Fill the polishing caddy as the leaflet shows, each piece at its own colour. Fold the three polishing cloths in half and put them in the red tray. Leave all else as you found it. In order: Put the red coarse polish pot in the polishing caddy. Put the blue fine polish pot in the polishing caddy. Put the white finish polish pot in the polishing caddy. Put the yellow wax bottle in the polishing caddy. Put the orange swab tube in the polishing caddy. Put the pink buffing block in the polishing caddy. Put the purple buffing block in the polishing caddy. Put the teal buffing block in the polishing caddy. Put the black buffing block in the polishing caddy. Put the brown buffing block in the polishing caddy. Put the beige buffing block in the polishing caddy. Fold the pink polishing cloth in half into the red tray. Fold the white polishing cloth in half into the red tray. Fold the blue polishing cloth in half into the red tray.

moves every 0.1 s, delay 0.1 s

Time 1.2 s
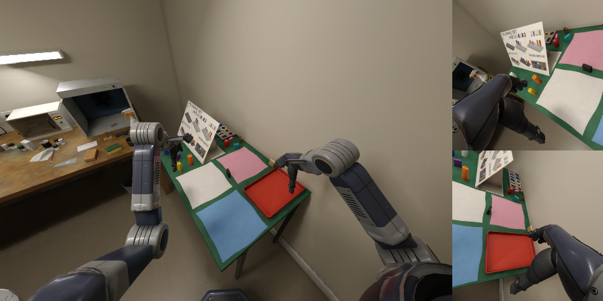C542 R554610339500600500495500600096t515488623i521606624m504606625r487607622l472604602e604605273 L447613365500600500505500400096t515512623i521394624m504394625r487393622l472396602e443619288 E497541

R499479499e500480501 L500479499e500479501
R500479499e500480501 L500479499e500479501
R500479499e500480501 L500479499e500479501
R499480499e500480500 L499480499e500480500
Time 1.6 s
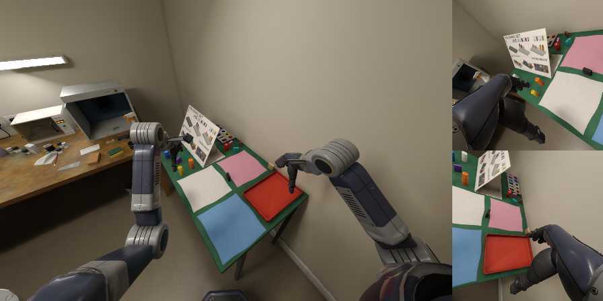C542 R554610339500600500495500600096t515488623i521606624m504606625r487607622l472604602e604605273 L447612365500600500505500400096t515512623i521394624m504394625r487393622l472396602e443618288 E497541

R499479498e500480500 L499480499e500480500
R499479498e500480501 L499480498e500480500
R499481499e499481500 L499480498e500480500
R500480499e499480500 L499479499e500479500
